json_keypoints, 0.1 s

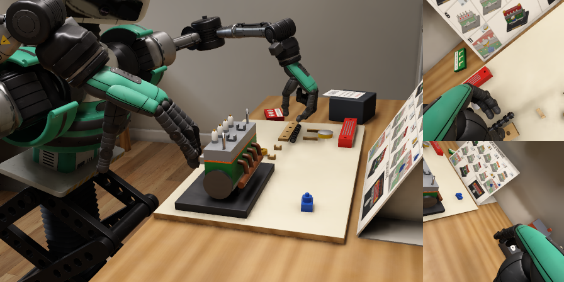R 458 -398 1028, 0 1 -100, 87 50 1, 96, tips 15 -12 123, 21 106 124, 4 106 125, -13 107 122, -28 104 102. L 517 289 892, -32 -1 -95, -95 -2 32, 22, tips 15 -28 125, 24 -65 125, 6 -65 125, -10 -40 66, -22 -39 59. Base. Camera 759 -907 1256, -35 87 -34, 93 36 -6
{"right": {"points": [457.9, -398.5, 1147.5, 408.2, -426.5, 1027.1, 508.8, -368.8, 1028.0], "thumb": [15.0, -12.0, 123.1], "index": [21.1, 105.6, 124.2], "middle": [4.0, 106.3, 125.3], "ring": [-12.5, 106.7, 121.6], "little": [-28.1, 104.4, 102.2]}, "left": {"points": [554.5, 290.5, 1005.4, 496.7, 289.0, 898.1, 536.6, 289.8, 884.9], "thumb": [15.1, -28.2, 124.6], "index": [24.1, -65.3, 125.0], "middle": [6.2, -65.2, 125.3], "ring": [-9.6, -40.3, 65.6], "little": [-21.6, -38.7, 59.4]}, "base": [0.0, 0.0, 0.000]}

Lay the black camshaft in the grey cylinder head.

{"right": {"points": [458.1, -398.7, 1147.5, 408.3, -426.8, 1027.1, 508.9, -369.0, 1028.0]}, "left": {"points": [559.4, 327.7, 984.6, 501.8, 326.6, 877.3, 541.8, 327.5, 864.1], "thumb": [15.1, -28.2, 124.5], "middle": [6.1, -65.2, 125.5], "little": [-21.4, -38.8, 59.5]}}
